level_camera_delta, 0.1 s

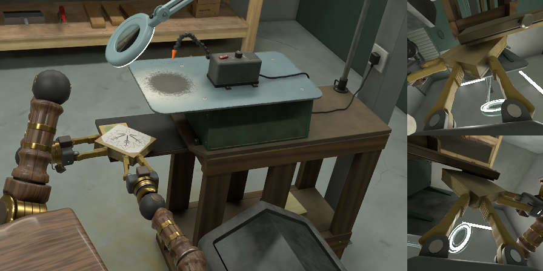R -87 1006 1294, -34 2 94, -94 0 -34, 23. L -198 1005 1354, 90 0 43, -43 0 90, 53. Camera 1047, 7 57 82, 99 -12 0

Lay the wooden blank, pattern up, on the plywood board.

R484515505500497499498 L505514500500503500497
